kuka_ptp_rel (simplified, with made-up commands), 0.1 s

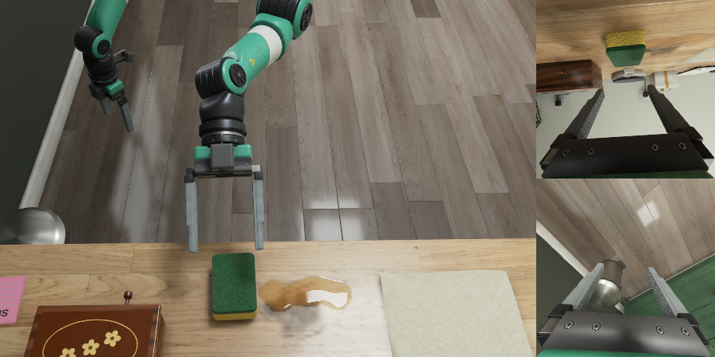R joints -7 35 17 0 -52 7, 366 -156 679, 0 0 -100, 0 100 0, 80. L joints 15 35 68 -36 -47 39, 584 465 1009, 66 62 -42, -69 73 0, 80. Torso joints 324. Camera 814 732 1612, -47 -39 -79, -64 76 1

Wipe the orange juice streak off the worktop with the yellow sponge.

R: PTP_REL {A1 0.05, A2 -1.53, A3 3.67, A4 0.00, A5 -2.15, A6 -0.05}
L: PTP_REL {A1 0.00, A2 0.06, A3 0.13, A4 0.11, A5 -0.15, A6 -0.15}
SET_torso({t1 -1.9})
